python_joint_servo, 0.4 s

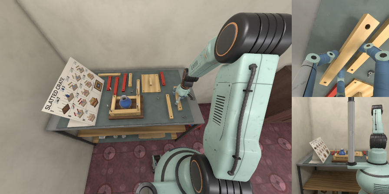R joints 8 36 114 2 25 -99, 448 -67 62, 1 0 -100, 2 100 0, 57, tips 0 -13 146, 41 26 147, -41 25 147. Torso joints 319. Base. Camera 38 206 737, 54 -3 -84, -5 -100 0
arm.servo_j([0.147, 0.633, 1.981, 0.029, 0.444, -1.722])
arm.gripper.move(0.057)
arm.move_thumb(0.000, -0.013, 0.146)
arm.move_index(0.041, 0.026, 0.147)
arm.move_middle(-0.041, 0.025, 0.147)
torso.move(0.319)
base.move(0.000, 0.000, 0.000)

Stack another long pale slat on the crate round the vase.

arm.servo_j([0.029, 0.456, 1.980, 0.005, 0.629, -1.617])
arm.gripper.move(0.041)
arm.move_thumb(0.000, -0.007, 0.143)
arm.move_index(0.040, 0.021, 0.147)
arm.move_middle(-0.041, 0.021, 0.147)
